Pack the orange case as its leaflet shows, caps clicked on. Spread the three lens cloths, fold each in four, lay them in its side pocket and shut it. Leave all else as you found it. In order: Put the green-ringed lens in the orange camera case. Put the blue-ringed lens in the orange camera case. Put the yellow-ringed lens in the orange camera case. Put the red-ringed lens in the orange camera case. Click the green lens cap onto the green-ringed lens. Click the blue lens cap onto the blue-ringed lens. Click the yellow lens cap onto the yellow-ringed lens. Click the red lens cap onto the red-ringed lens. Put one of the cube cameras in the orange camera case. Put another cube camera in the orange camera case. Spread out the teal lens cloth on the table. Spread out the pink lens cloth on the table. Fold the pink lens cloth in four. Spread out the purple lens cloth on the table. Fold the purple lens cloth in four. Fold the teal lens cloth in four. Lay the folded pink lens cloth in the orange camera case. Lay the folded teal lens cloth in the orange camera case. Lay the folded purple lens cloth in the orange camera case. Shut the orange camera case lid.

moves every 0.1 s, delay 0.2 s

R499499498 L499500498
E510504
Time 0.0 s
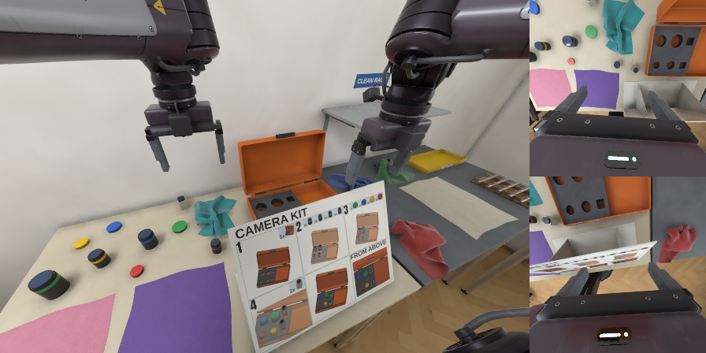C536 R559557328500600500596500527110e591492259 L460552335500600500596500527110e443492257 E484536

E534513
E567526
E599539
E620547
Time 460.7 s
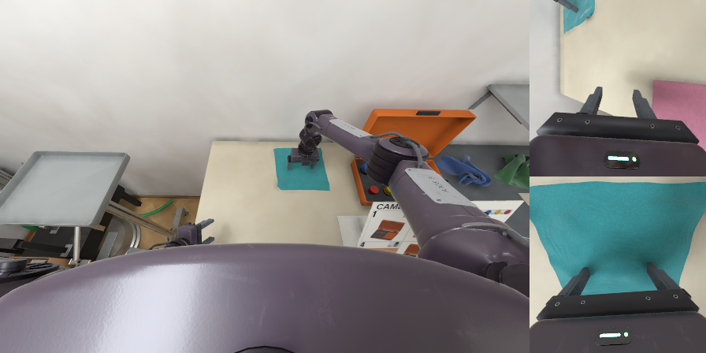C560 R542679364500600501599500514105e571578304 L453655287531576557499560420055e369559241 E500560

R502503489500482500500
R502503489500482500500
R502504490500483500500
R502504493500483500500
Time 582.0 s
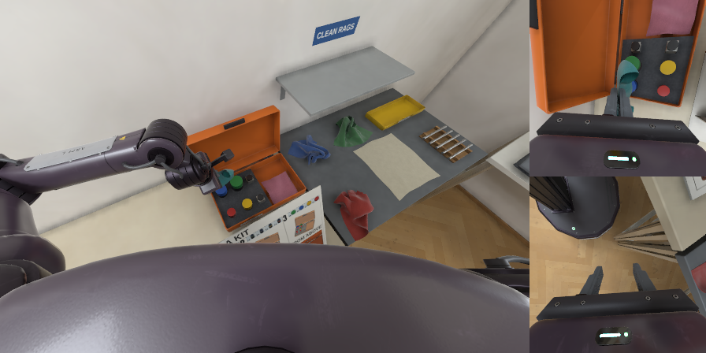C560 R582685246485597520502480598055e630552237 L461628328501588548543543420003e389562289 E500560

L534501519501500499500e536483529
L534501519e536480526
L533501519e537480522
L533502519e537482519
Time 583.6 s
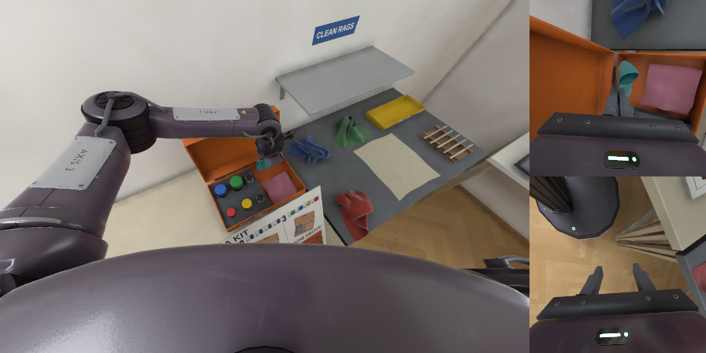C560 R582685246485597520502480598055e629551236 L503647359502589546544541420003e434558311 E500560

L500516496
L502515493499501499500
L504514491
L505513489498500499500
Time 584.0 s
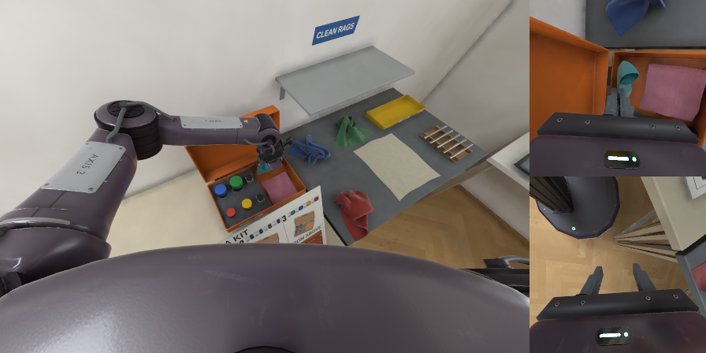C560 R582685246485597520502480598055e629551236 L504654358502589546544541420003e435562310 E500560

L506513487498500498500
L506512486498500498500
L506512486498500499500e507506499
L506512486498500499500e508505499
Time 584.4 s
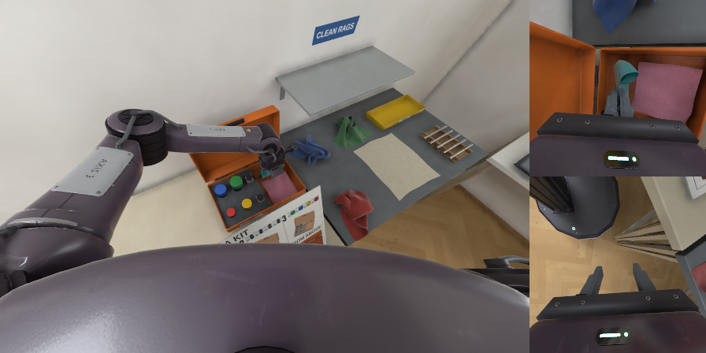C560 R582685246485597520502480598055e629551236 L507661354504590544545537419003e436566309 E500560

L506511485497500498500
L507511485497500498500
L507511485497500498500
L506509486497500498500
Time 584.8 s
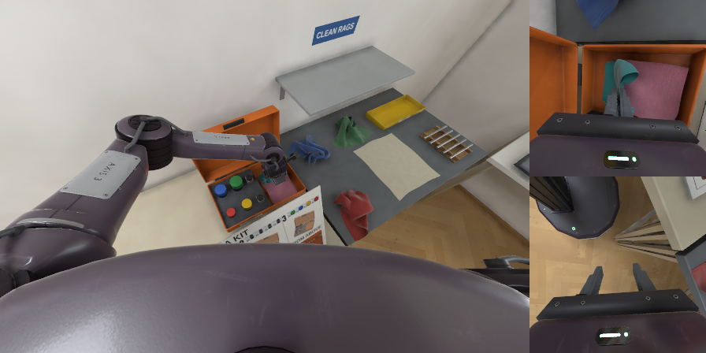C560 R582685246485597520502480598055e629551236 L510666347506591540546533417003e438569309 E500560

L506508486497500498500
L505507488497500499500
L504505491498500499500
L502502495
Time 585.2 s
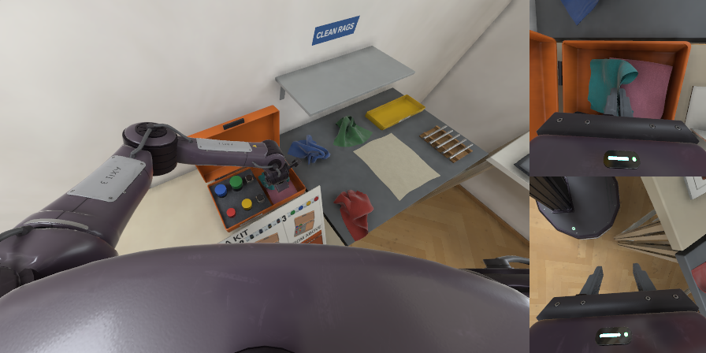C560 R582685246485597520502480598055e629551236 L513671342509593536546528416003e440573308 E500560

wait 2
L499500499
hold
L499499498499500500500
L500499498499500499500
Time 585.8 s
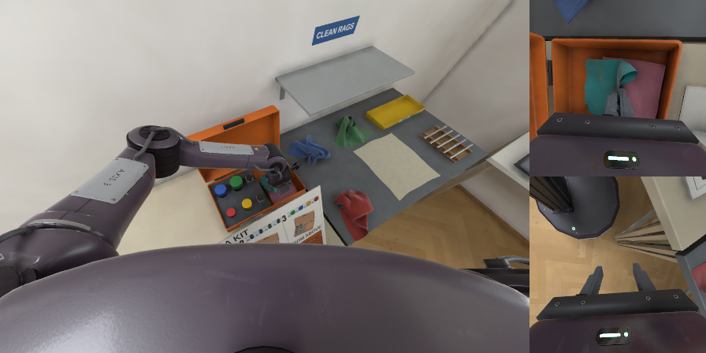C560 R582685246485597520502480598055e629551236 L514672340509593535547527416003e440573307 E500560

L500500497498500499500
L500500495497500498500
L501500496497500498500
L501500496497500498500
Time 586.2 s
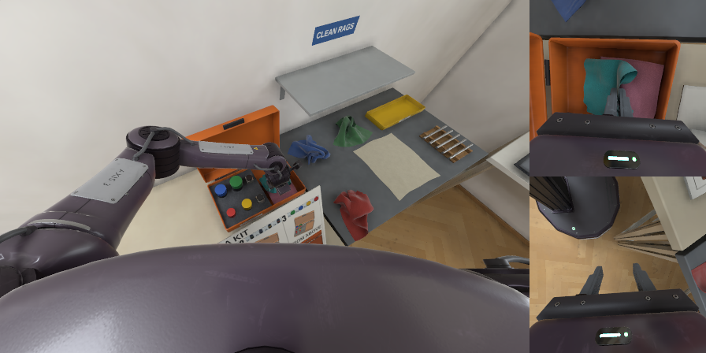C560 R582685246485597520502480598055e629551236 L514672339511594532547524415003e439573307 E500560

L501500496497500498500
L501500496497500498500
L501500496497500499500
L500500495497500499500
